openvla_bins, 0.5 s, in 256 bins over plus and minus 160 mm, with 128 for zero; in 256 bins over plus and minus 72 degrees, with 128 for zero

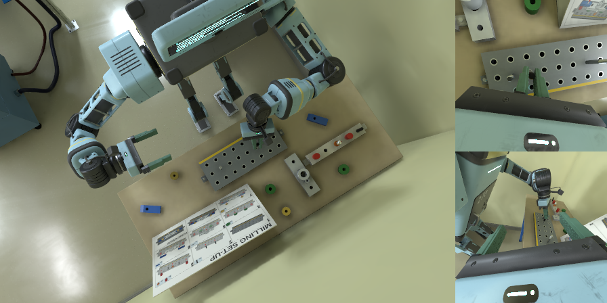R -214 -21 967, 87 -41 26, 49 69 -53, 110. L 111 -24 1136, 9 55 83, -99 17 -1, 11. Base. Camera 1199, -2 -13 -99

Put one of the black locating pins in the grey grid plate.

128 128 128 128 128 128 255 127 130 141 128 128 128 0 128 128 128
